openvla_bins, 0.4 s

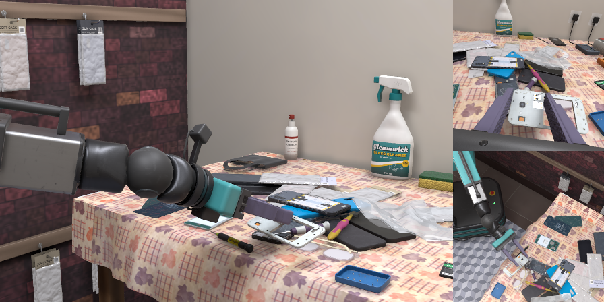R 81 107 985, 73 28 62, 60 18 -78, 59. Camera 376, 0 -98 -21

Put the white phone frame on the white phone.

123 114 162 153 176 118 105
